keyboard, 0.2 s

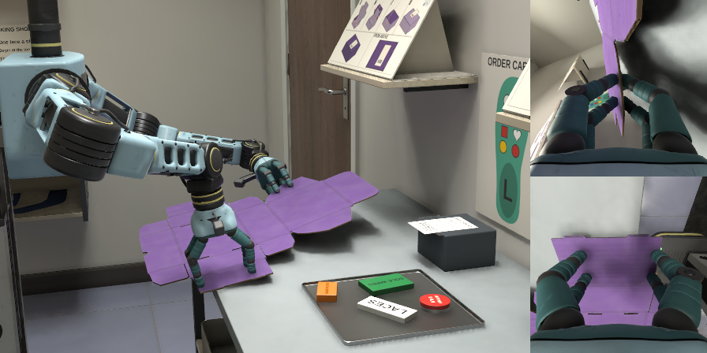R -94 506 1297, 16 99 3, -96 16 -23, 84, tips 19 -50 131, 19 50 131, -19 51 131, -19 -49 131. L 32 461 1720, 36 21 -91, 24 92 30, 0, tips 19 7 130, 19 -8 130, -19 -7 130, -19 8 131. Base. Camera 1326, -1 24 97, 100 3 0

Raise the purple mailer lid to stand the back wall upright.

R> d1 f3 k1 j5 x1 L> a5 r4 s1 i3 e2 l8
